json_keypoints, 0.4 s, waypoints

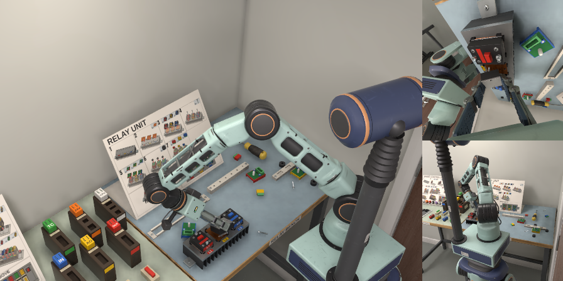R 315 257 101, -25 -63 -73, 92 7 -37, 44. Base. Camera -496 985 1382, 58 -49 -65, -62 -78 4
{"arm": {"points": [345.5, 332.9, 188.7, 285.9, 254.7, 112.9, 345.1, 258.9, 88.9]}, "base": [0.0, 0.0, 0.000]}

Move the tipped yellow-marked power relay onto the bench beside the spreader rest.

{"arm": {"points": [350.8, 320.4, 269.9, 297.1, 247.3, 186.8, 347.1, 253.9, 166.5]}}
